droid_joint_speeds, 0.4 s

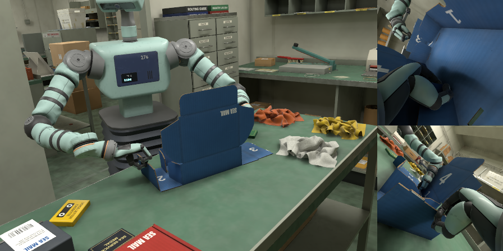R joints 35 43 -33 87 126 -54 -53, 509 -115 73, 16 52 -84, 25 80 54, 0, tips 14 31 92, 19 30 82, 5 36 60. L joints 41 37 -34 84 97 -77 -44, 523 145 16, 25 0 -97, 0 100 0, 0, tips 26 -32 90, 17 -39 90, 5 -38 53. Torso joints 299. Base. Camera 1414 -356 510, -87 37 -32, 42 91 -7

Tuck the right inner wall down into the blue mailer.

[0.11, 0.02, -0.12, 0.09, -0.18, 0.08, 0.22, 1.00, -0.003, -0.009, 0.013, -0.003, 0.011, 0.011, 0.000, 0.000, -0.008, 0.00, 0.00, 0.00, 0.01, 0.00, 0.00, 0.00, 1.00, 0.000, -0.003, -0.004, 0.002, 0.002, -0.003, 0.000, 0.002, 0.003, 0.000, 0.000, 0.000, 0.000]
